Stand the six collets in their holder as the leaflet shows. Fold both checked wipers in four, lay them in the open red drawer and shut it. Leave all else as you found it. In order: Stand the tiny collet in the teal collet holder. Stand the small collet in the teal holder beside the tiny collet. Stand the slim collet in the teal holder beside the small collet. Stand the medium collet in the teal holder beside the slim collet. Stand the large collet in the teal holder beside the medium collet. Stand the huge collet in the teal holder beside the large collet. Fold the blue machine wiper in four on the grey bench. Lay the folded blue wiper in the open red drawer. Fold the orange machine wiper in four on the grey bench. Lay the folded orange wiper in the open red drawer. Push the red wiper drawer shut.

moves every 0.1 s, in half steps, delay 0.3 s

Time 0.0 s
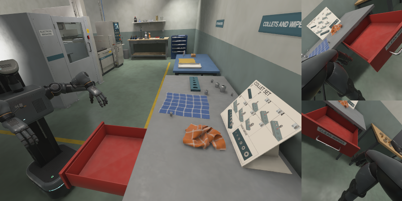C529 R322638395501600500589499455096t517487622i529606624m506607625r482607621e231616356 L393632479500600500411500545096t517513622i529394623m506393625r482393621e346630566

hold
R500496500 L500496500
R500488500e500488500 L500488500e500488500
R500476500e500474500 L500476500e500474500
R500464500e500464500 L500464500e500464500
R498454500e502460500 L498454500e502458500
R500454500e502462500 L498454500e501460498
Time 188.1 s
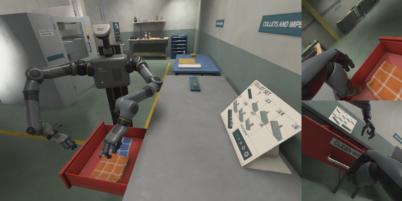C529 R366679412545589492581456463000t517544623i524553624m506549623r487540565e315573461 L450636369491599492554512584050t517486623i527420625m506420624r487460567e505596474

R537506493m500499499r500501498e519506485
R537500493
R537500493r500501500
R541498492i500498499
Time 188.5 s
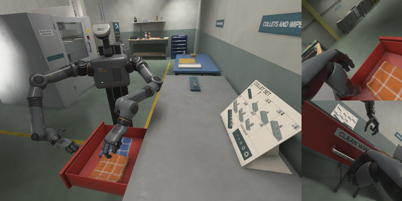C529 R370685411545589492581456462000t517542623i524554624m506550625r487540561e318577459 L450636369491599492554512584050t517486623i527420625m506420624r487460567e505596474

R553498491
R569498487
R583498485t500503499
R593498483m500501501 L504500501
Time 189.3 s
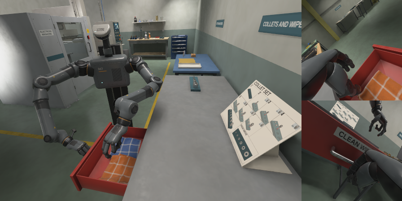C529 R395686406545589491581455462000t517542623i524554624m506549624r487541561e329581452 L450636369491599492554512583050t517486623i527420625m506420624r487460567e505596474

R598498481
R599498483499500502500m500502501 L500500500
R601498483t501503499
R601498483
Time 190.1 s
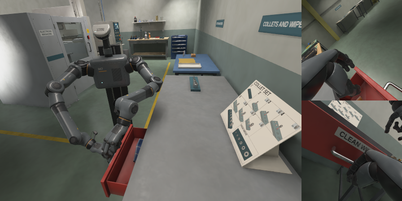C529 R433686399544589492581456461000t517542623i524554624m506549624r487541561e350587446 L450636369491599492554512584050t517486623i527420625m506420624r487460567e505596474

R569496487t500503499
R549498492
R530498495
hold
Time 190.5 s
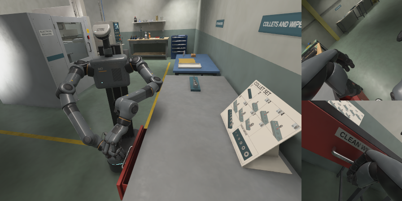C529 R451686395544589492581456462000t517542623i524554624m506549624r487541561e367590446 L450636369491599492554512584050t517486623i527420625m506420624r487460567e505596474

L500500500
R502500500
hold
hold
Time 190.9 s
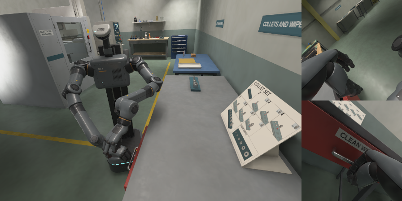C529 R458685394544589492582456462000t517542623i524554624m506549624r487541561e373592447 L450636369491599492554512584050t517486623i527420625m506420624r487460567e505596474

R504500499
R508500498
R510500498
R512500499
R512500497
R514500497
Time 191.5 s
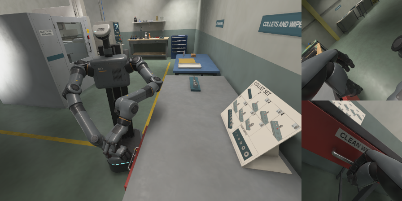C529 R459685394544589491581456462000t517542623i524554624m506549624r487541561e374592447 L450636369491599492554512584050t517486623i527420625m506420624r487460567e505596474

R514500497
R514500498
R514500497
R514500497500500500500
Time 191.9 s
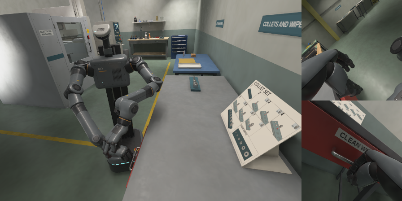C529 R461686393544589491581456462000t517542623i524554624m506549624r487541561e376593448 L450636369491599492554512583050t517486623i527420625m506420624r487460567e505596474

R514500497
R514500498
R512500497
R512500497
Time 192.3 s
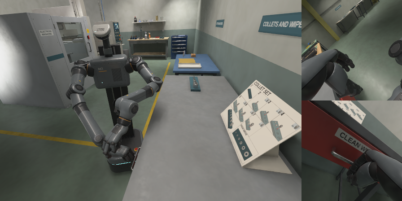C529 R463686393544589491581456462000t517542623i524554624m506549624r487541561e379593448 L450636369491599492554512583050t517486623i527420625m506420624r487460567e505596474

R514500497
R500500500
hold
hold
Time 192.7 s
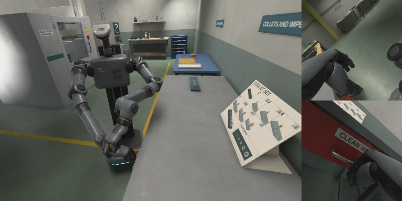C529 R465685392545589491581456462000t517541623i524554624m506547623r487541561e382595450 L450636369491599492554512583050t517486623i527420625m506420624r487460567e505596474

hold
hold
hold
L502498500
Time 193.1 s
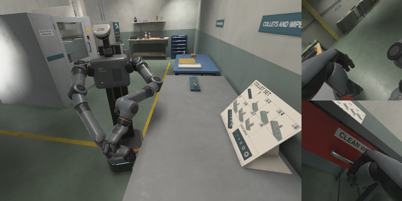C529 R465685392545589491581456462000t517542623i524554624m506549623r487541561e381594449 L450636369491599492554512584050t517486623i527420625m506420624r487460567e505596474

R495502503t499496501i500504502m500508503r500500501 L500490500t500506500i501494500m500494500
R483502506t499474503i502525504m500530506r500499503 L500482500t500511500i501489500m500489500
R464500511t499454501i503537502m500547503r500499505 L500476500t500515500i501485500m500485500
R445496512t500453498i504540498m500545500r500499505 L500476500t500517500i502484500m500483500
R429482514t501469495i503529495m500535495 L500476500t500516498i501485498m500484500
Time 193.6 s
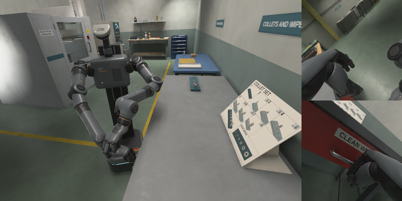C529 R464686392545589491581456462000t517541623i524555625m506551624r487541561e380594449 L450635369490599492554512584053t517488624i527419625m506419625r487460567e505596474

R420468516m500524494 L500476500i501491498
R422446518t500495499m500508497 L500476502
R430430516m500499500 L500476502
R436422514 L500476500
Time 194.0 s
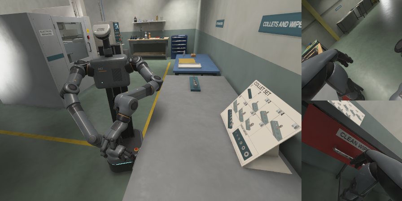C529 R454684394544589491581456462092t517492623i528600625m506601627r487540566e368590446 L450630369491599492554512584095t516509623i529397625m506398625r487460567e505594473

R439426513 L500476500
R447436511 L500478500
R457448509502500501500 L500476500
R470464505 L500476500
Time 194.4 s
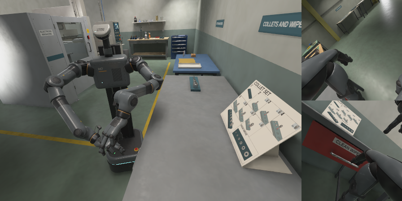C529 R439671397544589490581455462096t517487622i529602625m506608624r487540567e350576445 L450625369491599492554512583096t516512622i529395624m506394625r487460567e506592473

R482476502 L500478500
R492490502 L500488500
hold
hold
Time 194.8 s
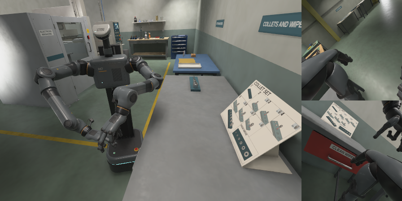C529 R430659399544589491581456462096t517487622i529602625m506607624r487540567e341565447 L450620369490599492554512583096t516513622i529395624m506393625r487460567e506590472

hold
hold
hold
hold
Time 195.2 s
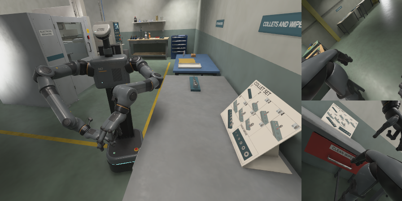C529 R429658400544589491581456462096t517487622i529602625m506607624r487540567e340563448 L450618369491599492554512583096t516513622i529395624m506393625r487460567e506589472

hold
hold
hold
hold
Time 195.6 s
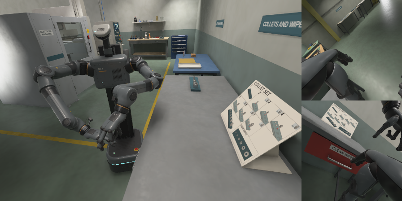C529 R429658400544589491581456462096t517487622i529602625m506607624r487540567e340563448 L450618369491599492554512583096t516513622i529395624m506393625r487460567e506589472

hold
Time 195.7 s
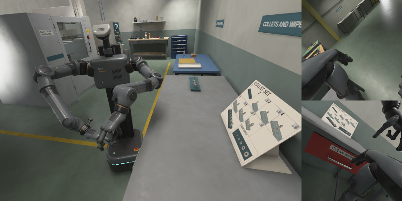C529 R429658400544589491581456462096t517487622i529602625m506607624r487540567e340563448 L450618369491599492554512583096t516513622i529395624m506393625r487460567e506589472

hold
hold
hold
hold
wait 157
done
